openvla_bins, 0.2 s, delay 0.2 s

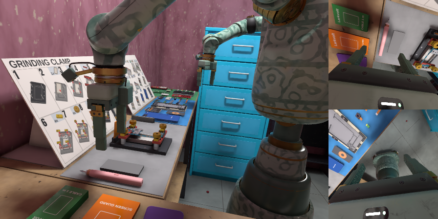R 225 -144 1171, -7 96 27, 70 -15 70, 110. L -117 58 485, -3 96 26, 21 -25 94, 90. Base. Camera 310, 7 -96 -27

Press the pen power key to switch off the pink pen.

128 128 128 128 128 128 255 127 125 127 128 128 129 210 128 128 128
